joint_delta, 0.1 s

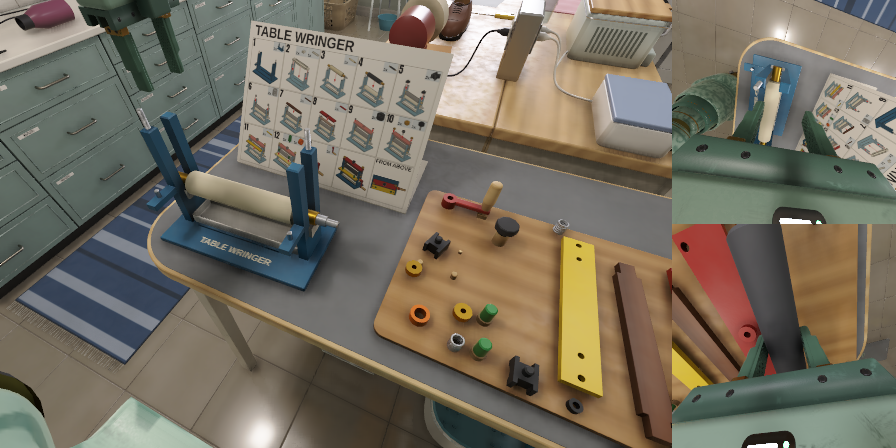R joints 108 58 -113 77 -109 91 -5, 546 -444 75, -1 -1 -100, -9 -100 1, 44. L joints 140 64 -117 83 -120 127 -116, 496 463 287, -1 1 -100, 100 5 0, 54. Torso joints 263. Base. Head 25 49. Camera 169 32 495, 60 28 -75, 42 -91 0

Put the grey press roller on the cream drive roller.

R544509511597472553639490 L500501500501500500500500 B500500500
